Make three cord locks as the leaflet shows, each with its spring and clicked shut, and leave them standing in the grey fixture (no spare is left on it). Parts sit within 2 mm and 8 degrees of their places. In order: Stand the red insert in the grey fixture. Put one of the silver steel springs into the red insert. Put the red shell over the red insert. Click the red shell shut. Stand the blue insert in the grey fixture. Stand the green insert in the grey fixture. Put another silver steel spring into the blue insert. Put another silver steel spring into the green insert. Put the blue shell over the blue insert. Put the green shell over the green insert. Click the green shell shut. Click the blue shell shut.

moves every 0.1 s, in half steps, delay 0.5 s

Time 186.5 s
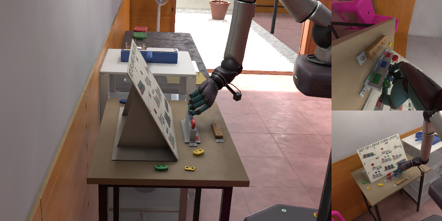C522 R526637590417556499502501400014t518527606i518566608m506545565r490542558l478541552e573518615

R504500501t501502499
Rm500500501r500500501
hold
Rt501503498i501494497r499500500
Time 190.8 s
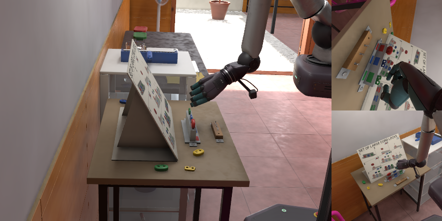C522 R530630591432563539455506411005t518532606i518561608m506543574r490540566l479539560e584506604

R518504487494550500500
R520506483496550501500
R525510480496550504500
R528512477496548507500
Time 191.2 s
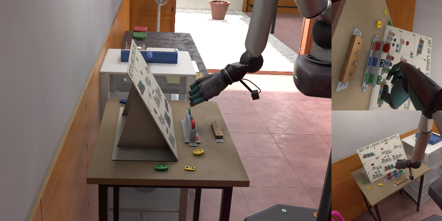C522 R533629590450569553431506428006t518532607i518562608m506543574r490541566l479539560e589503594

R534516474497548511500
R537520472499548513500
R542524466497548514500
R544528465497546514500
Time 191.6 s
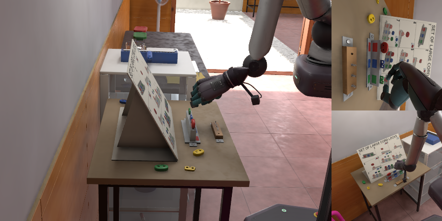C522 R536631588466571562414504449006t518532607i518562608m506543574r490541566l479539560e591505585

R545530463494542514500
R542532466494536514500
R537530472494528511500
R527526479496520510500
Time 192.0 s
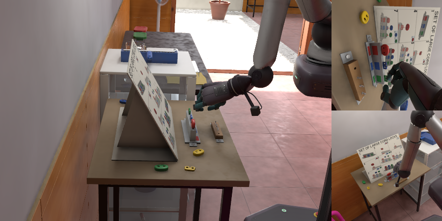C522 R542634584479570568403497474006t518532607i518562608m506543574r490541566l479539560e590510576

R517518489497512506500
R510512493
R506506497
hold
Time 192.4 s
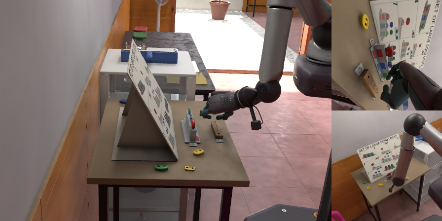C522 R549639578489571569401489496006t518532607i518562608m506543574r490541566l479539560e589518568

hold
hold
R501506501
R503514503497500500500
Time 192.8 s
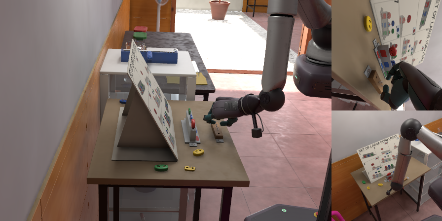C522 R551642576491572569401486501006t518532607i518562608m506543574r490541566l479539560e589521565

R503518503
R503518503
R501514501
hold
R501504501
R501502501
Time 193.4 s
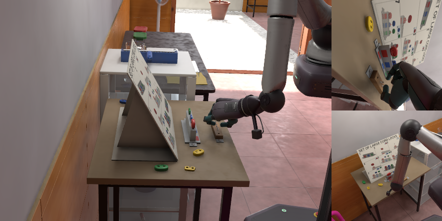C522 R551643576491572569401486501006t518532607i518562608m506543574r490541566l479539560e588523564

Rt501505500i500495500
hold
Rt501504500i500495499
hold
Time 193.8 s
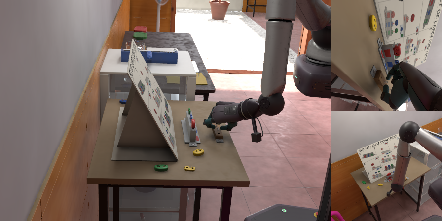C522 R551645576491573568401486501006t517532606i518562608m506543574r490541566l479539560e587524564

Rt501501500i500499500
Rt501497500
Rt501498499i500498499m500500499r500500499l500500499
Rt501499500m500500498r500500498l500501498
Rm500500498r500500497
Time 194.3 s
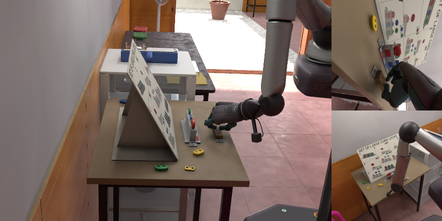C522 R551646576491573568401486501000t517536606i518557608m506543574r490541566l479539560e587524564

Rm500500498l500500498
Rl500500499
hold
Rt501500500
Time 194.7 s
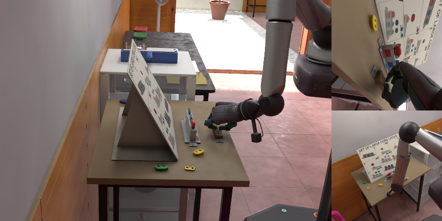C522 R551646576491573568401486501000t517535605i519555608m506543573r490541565l479539559e587524564

hold
hold
R501498501
R501496501
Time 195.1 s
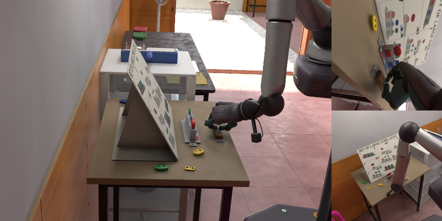C522 R551646576491573568401486501000t517536605i519555607m507543571r490540563l479540557e587524564

R501492501
R501490501
R501484501
R501480501
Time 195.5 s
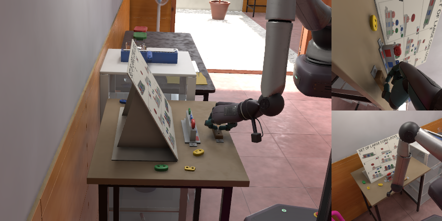C522 R551646576491573568401486501000t517536605i519555607m507543571r490540563l479540557e587524564

R494474503496500501500
R486470506490500501500
R465460510480498500500
R443450514470498499500
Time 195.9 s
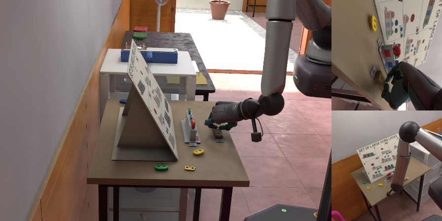C522 R551645576491573568401486501000t518536605i519555607m507543571r490540563l479540557e588523564

R422444516463498497500
R414446516460500497500
R418458512463500497500
R432474509467502499500
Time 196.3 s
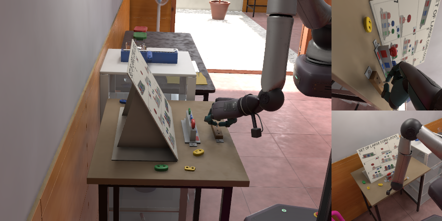C522 R550641576490574566401486501000t518536605i519555607m507543571r490540563l479540557e588518568

R453492507475502500500
R469504506482502501500
R484508504
R493508501493500501500
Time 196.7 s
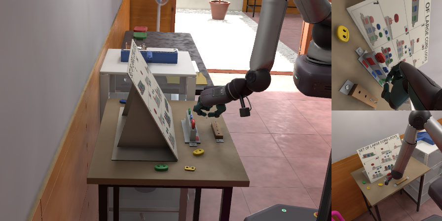C522 R537633578491586550401488503000t518536605i519555607m507543571r490540563l479540557e589508582

R499506501
hold
R503500503500500500500
hold
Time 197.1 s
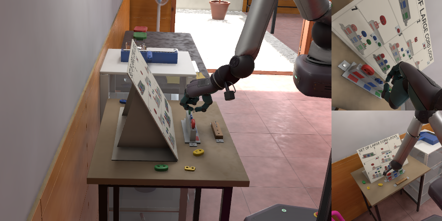C522 R529632578492592538401489506000t518536605i519555607m507543571r490540563l479540557e587507587

hold
hold
R503502500
R504506501
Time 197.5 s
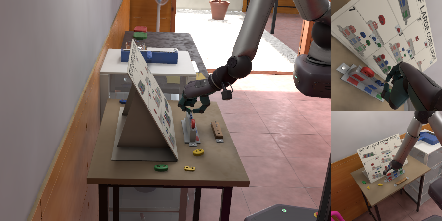C522 R528634578492593536401489506000t518536605i519555607m507543571r490540563l479540557e587507587

R503508503
hold
R501502504
R503502506
hold
R503500506501500501500
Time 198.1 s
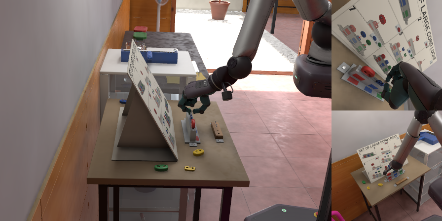C522 R529634578492593536401489506000t518536605i519555607m507543571r490540563l479540557e587508587

R501500501513500501500
R501500499527500501500
R501500496538500501500
R503500494547500501500
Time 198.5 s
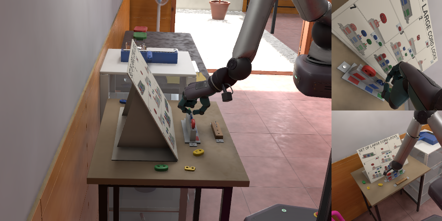C522 R529635578492593536401489506000t518536605i519555607m507543571r490540563l479540557e586508587

R503498494547500501500
R504500493544500501500
R503500494531500503500
R503502497
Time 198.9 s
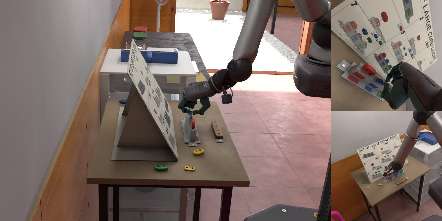C522 R529635579492590544401488505000t518536605i519555607m507543571r490540563l479540557e586511583

R501502501
R503504503
hold
hold
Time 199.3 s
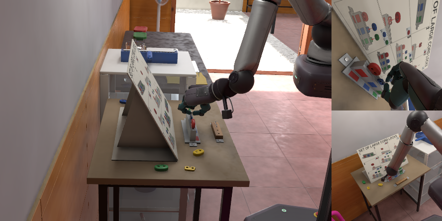C522 R529635578491576565401487502000t518536605i519555607m507543571r490540563l479540557e585517574

Rt500499500i500502500
Rt500497501i499505501m500500502r500500502l500500501
Rt500496501i499507501l500500502
Rm500500502r500500502
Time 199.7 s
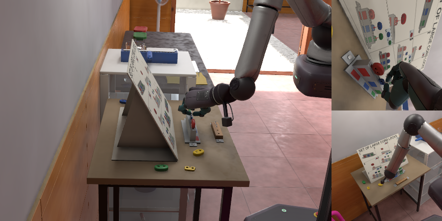C522 R529635578490572568401486501000t518536605i519555607m507543571r490540563l479540557e584519573

R501498501m500500502r500500502
Rl500500501
hold
hold
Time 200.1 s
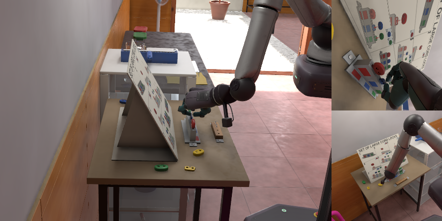C522 R529635578490572568401486501002t518534606i518558608m507543572r490540564l478540558e584519573

R501496501
R501492501
R501484501
R504480501
R516474507501504501500
R534476511501508504500
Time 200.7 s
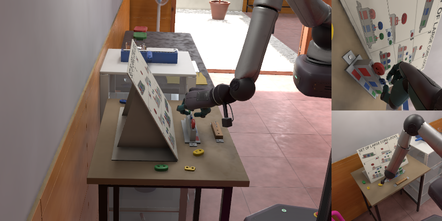C522 R529635578490572568401486501006t518532606i518562608m507543574r490540566l478540559e584519573

R565490520500510506500
R592510524499506507500
R600534521499500501500
R592548515500494497500
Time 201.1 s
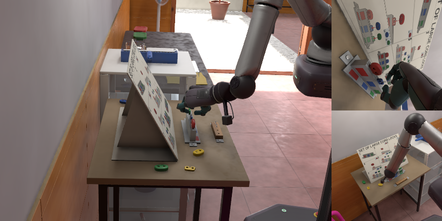C522 R529633579491572568401486502006t518532606i518562608m507543574r490540566l478540560e586517574

R568550508500492494500
R545542503500494494500
R527530501
R514518500500498497500
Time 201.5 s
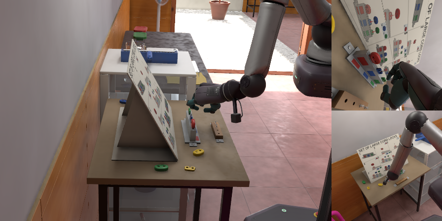C522 R541633582491572568402483505006t518532606i518562608m507543574r490540566l478540560e588515572

R507510501
hold
hold
hold
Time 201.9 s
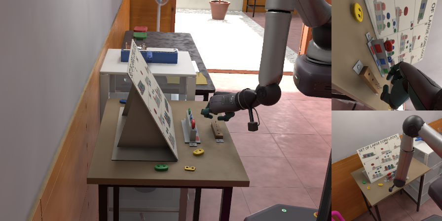C522 R550641582490573568401485502006t518532606i518562608m507543574r490540566l478540560e588519568

R501506501
R501512501
R501518501
R503518500
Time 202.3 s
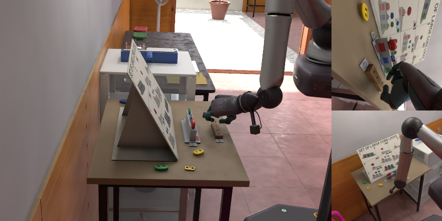C522 R551642582490573568401486501006t518532606i518562608m507543574r490540566l478540560e587520568

R503514500
R503508500
R501504501
hold
Rt501505500i501495500
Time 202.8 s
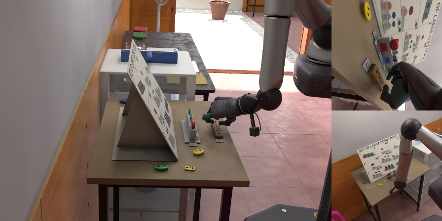C522 R551644582491573568401486501006t518532606i518562608m507543574r490540566l478540560e586522567

hold
Ri501495500
Ri500498500
hold
Rt501497500
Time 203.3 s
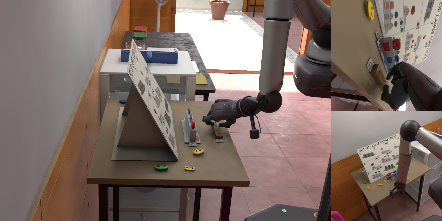C522 R551646582491573568401486501005t517532606i518562608m507543574r490540566l478540560e586523566

Rt501498500i500498499m500500499r500500499l501500499
Rt501499500m500500498r500500498l501500498
Rm500500497r500500497
Rl500500498
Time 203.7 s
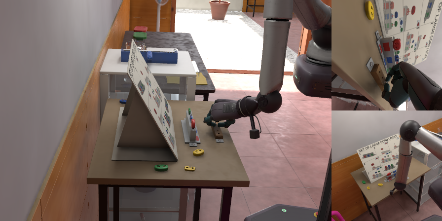C522 R551646582491573568401486501000t517536606i519556608m507543574r490540566l478540560e586523566

hold
Rm500500499
Rt501500501
Rr499501499
hold
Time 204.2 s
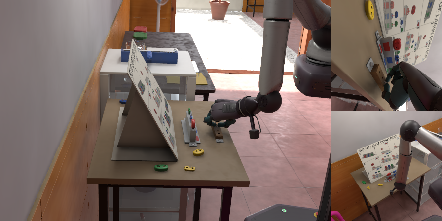C522 R551646582491573568401486501000t517536605i519555607m507543571r490540564l479540557e586524566

R501498501i500498500
R501496501
R501492501t501500500
R501488501t501501500
R501484501
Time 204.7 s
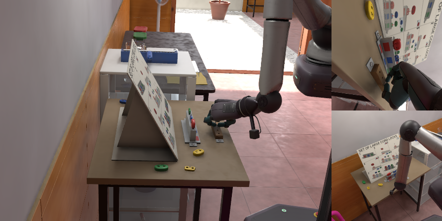C522 R551646582491573568401486501000t517536605i519555607m507543571r490541563l479540557e586523566

R500480503
R496474507497502500500t500501500
R484468513492502500500
R465460524480504500500m500501501r500500501l500500501
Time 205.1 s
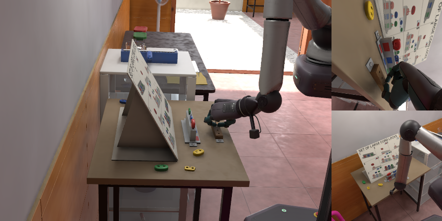C522 R551645582491573568401486501000t517536606i519554608m507543570r490541562l479540557e586523567

R445452535470504501500
R424448545462502502500
R417448550459500502500m499500501r500500501
R418460545462498499500t500499500
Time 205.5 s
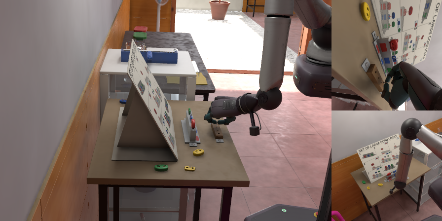C522 R550642583491573568401486501000t518536606i519554608m507543570r490541562l479540557e587519569

R429472537467498499500m500500501l501500501
R449490526475498497500m500500501
R466502517482498499500t500501500
R483508509489498500500r500499501
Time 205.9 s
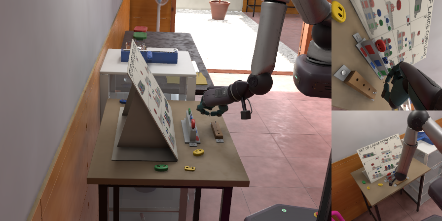C522 R541635587492583555401486505000t517536606i519554608m507544571r490541563l478540557e588509583

R493508504
R497506503
hold
hold
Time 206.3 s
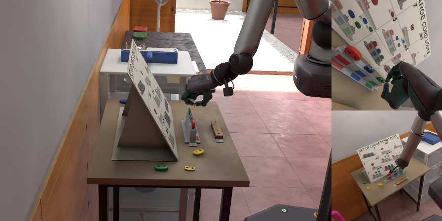C522 R530632592492591540401489507000t517535606i519553608m506543572r490541564l479540558e588504593

hold
hold
R501502501m500500501
R503504503
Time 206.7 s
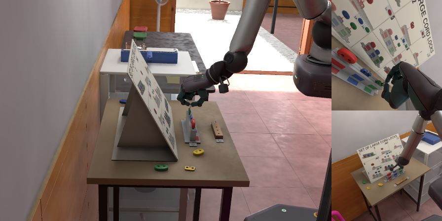C522 R528633593492593536401489506000t517536606i519553608m506543572r490540565l479540558e587505594

R503506503
hold
R503502503
R501502504
hold
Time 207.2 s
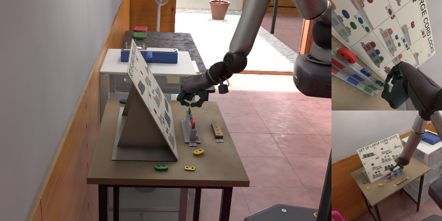C522 R528634593492593536401489506000t517536606i519553608m506543573r490540565l479540558e586506594

R501500507
R503500503513500501500
R503500500527500501500
R503500494540500500500
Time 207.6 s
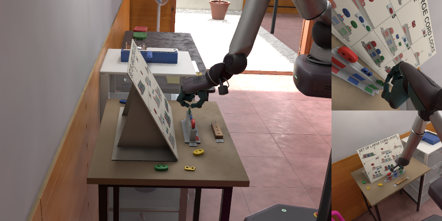C522 R528635593492593536401489506000t517536606i519553608m506543573r490540565l479540558e586506593

R501500493547500501500
R503500494547500501500
R504500493544500501500
R504500496530500501500
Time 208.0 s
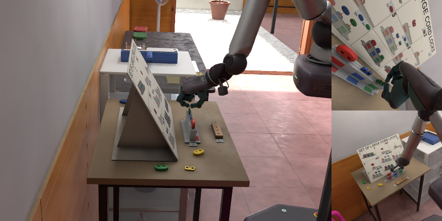C522 R528635594492591541401488506000t517536606i519553608m506543573r490540565l479540558e585507591

R503502497
R501504501507500501500
hold
R501502501
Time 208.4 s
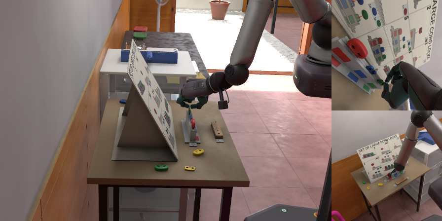C522 R528635593491578563401487503000t517536606i519553608m506543573r490540565l479540558e584513582

R501500501
hold
Rt500499500i500501500
Rt500496500i500504500
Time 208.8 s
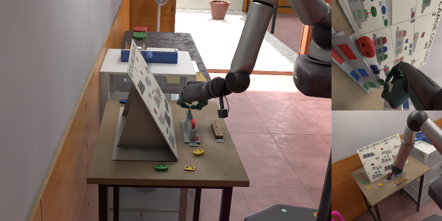C522 R528635593491572568401486501000t517536606i519553608m506543573r490540565l479540558e583516579

Rt500494500i499506500
Rt500497500i499507500
Rm500500501r500500501l500500501
hold
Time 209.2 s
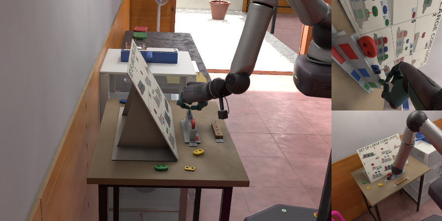C522 R528635593491572568401486501000t517536606i519554608m506543573r490540565l479540558e583516578

hold
hold
R501494501t500491500i499510500
R501490501t500490500
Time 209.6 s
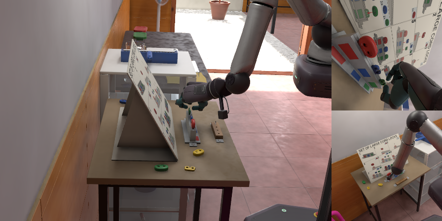C522 R528635593491572568401486501006t517531606i518561608m506543574r490540565l479540559e583516578

R501484501i499508500l500499500
R503480503
R503470511497498503500
R500460525493498507500
R494454554486494514500t499500500
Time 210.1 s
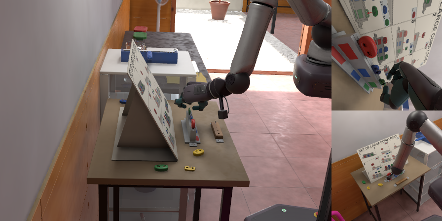C522 R528635593491572568401486501017t517525606i517569608m506543574r490540566l479540559e583516579

R487458581477492520500
R482466603472490526500
R478476613466488528500
R475486616465486530500
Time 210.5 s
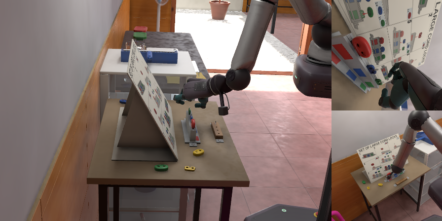C522 R528631594489573567401485501021t517522606i517572608m506543574r490540566l478539559e586512581

R468494617465484530500
R459500617466482528500
R449504619465480527500
R437508615468476521500
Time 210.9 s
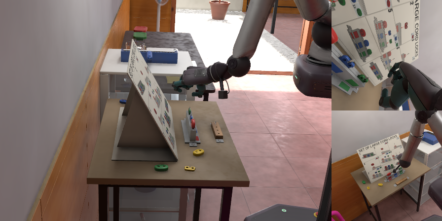C522 R524625608476579556404472499021t516522606i517572608m506543574r490540566l478539559e587506591

R424512610472472517500
R410516596479468507500
R400518581484462499500
R400518558494460489500
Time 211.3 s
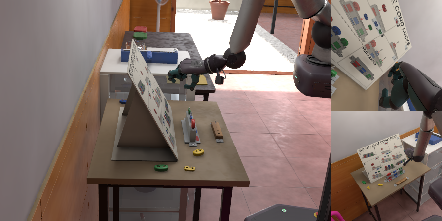C522 R517625626459583538410457497021t516522606i517572608m506543574r490540566l478539559e582507609

R405518538503458483500
R415516520511458480500
R422516507517458480500
R432516500521460482500
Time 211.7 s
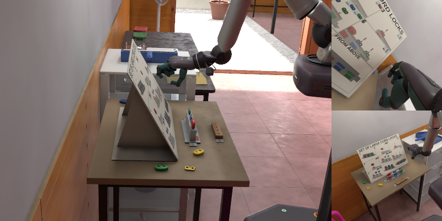C522 R503627642450585518413451489021t516522606i517572608m506543574r490540566l478539559e578513629

R438514494523462483500
R445514490524462484500
R448516487525462486500
R452518486525462489500
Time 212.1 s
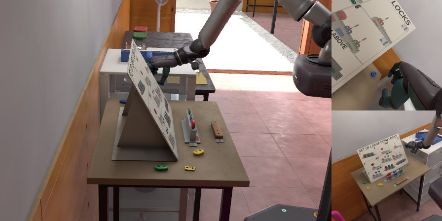C522 R488631646456589510414461467021t516522606i517572608m506543574r490540566l478539559e577519639

R455520483527462490500
R458524480528462491500
R460526477530462493500
R465530479525464494500
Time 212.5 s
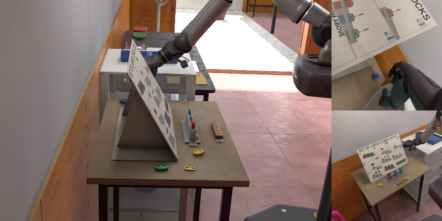C522 R479634645462592513420475445021t516522606i517572608m506543574r490540566l478539559e574525642

R470532482523468497500
R479532487517476497500
R486530489513484499500
R493522493
